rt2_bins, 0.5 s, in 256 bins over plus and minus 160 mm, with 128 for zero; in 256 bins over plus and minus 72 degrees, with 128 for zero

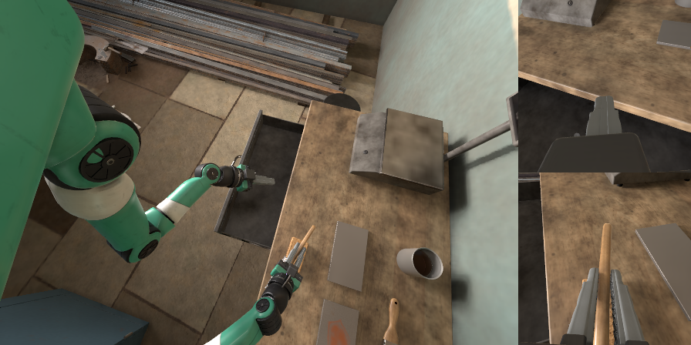R 342 60 992, 53 61 -59, 75 -66 0, 13. L 264 295 1024, 80 5 -60, 6 -100 0, 0. Base. Camera 204 56 1738, 3 36 -93, 100 -7 0

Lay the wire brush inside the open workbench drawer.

0 128 128 128 128 128 128 255 128 128 128 128 128 128 255 107 248 137
